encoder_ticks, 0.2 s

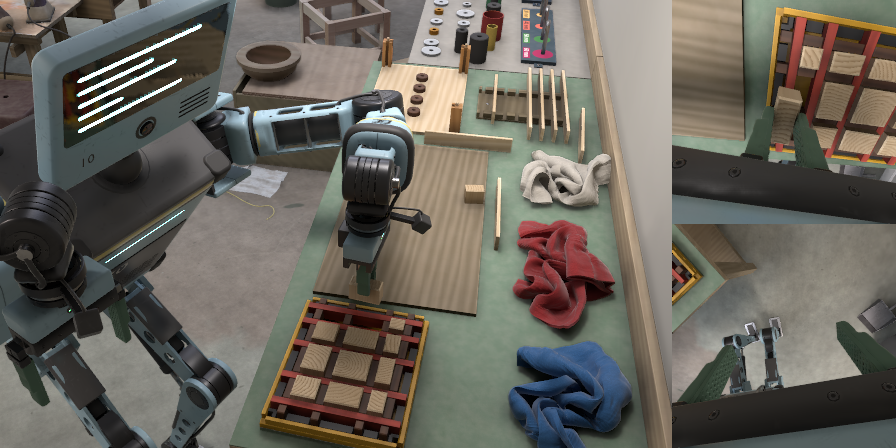R joints 22 137 43 106 139 -94 42, 414 -278 272, 0 0 -100, 0 -100 0, 110. L joints 137 39 -82 103 101 -102 83, 514 181 113, 1 1 -100, 31 -95 0, 23. Torso joints 260. Base. Camera 999 -546 930, -47 62 -62, 80 60 -1
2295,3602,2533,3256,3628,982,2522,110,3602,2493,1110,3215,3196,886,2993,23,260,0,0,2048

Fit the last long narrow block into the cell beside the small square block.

2295,3603,2533,3257,3629,983,2523,110,3583,2457,1097,3183,3171,912,3043,0,260,0,0,2048
